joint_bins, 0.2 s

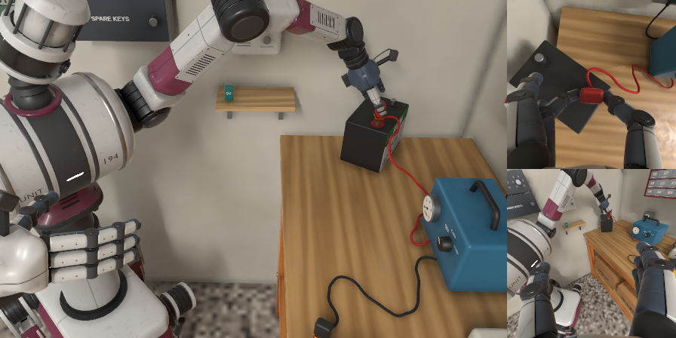R joints 144 47 58 93 11 -70 9, 494 -85 386, -27 92 -28, 96 27 -2, 126, tips 0 -75 145, 23 74 147, 0 74 147, -23 74 147. L joints 152 17 -70 90 63 -42 34, 435 750 199, 37 38 -85, 72 -69 0, 30, tips 0 25 144, 23 -78 145, 0 -23 146, -23 -78 145. Torso joints 167. Camera 950 -211 810, -56 54 -63, 69 73 0

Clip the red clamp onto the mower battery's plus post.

128 128 128 128 128 128 128 255 128 128 128 128 128 128 128 128 128 128 128 128 128 127 127 128 127 127 129 68 128 131 128 128 128 128 128 125 128 128 128 128 128
